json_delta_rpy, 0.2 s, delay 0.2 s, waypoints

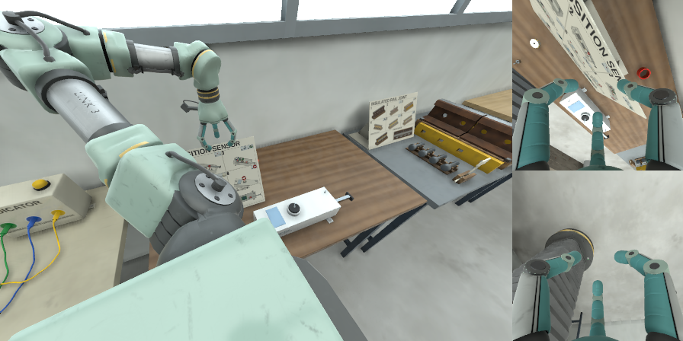R 281 -403 159, 0 0 -100, -70 -72 0, 57, tips 0 -36 147, 32 18 147, -31 18 147. L 163 570 311, 1 -1 -100, 17 99 0, 66, tips 0 41 146, 35 -20 147, -35 -20 146. Base. Head 63 46. Camera 58 72 669, 32 62 -72, 89 -45 0

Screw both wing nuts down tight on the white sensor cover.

{"right": {"position": {"x": 0.6, "y": -0.5, "z": -0.5}, "rotation": {"roll": -0.2, "pitch": 0.0, "yaw": 0.0}, "grip": 0.39, "thumb": {"thumb_x": 0.0, "thumb_y": 0.3, "thumb_z": 0.3}, "index": {"index_x": -0.2, "index_y": 0.8, "index_z": -0.5}, "middle": {"middle_x": 0.1, "middle_y": 0.0, "middle_z": 0.1}}, "left": {"position": {"x": -114.6, "y": 74.4, "z": 14.6}, "rotation": {"roll": -0.1, "pitch": 0.5, "yaw": 25.7}, "thumb": {"thumb_x": 0.0, "thumb_y": -1.3, "thumb_z": -0.1}, "index": {"index_x": -0.4, "index_y": -0.1, "index_z": 0.0}, "middle": {"middle_x": 0.1, "middle_y": -0.1, "middle_z": 0.0}}, "base": {"forward": 0.0, "left": -0.1, "turn_left": 0.0}, "head": {"pan": -0.1, "tilt": 0.0}}
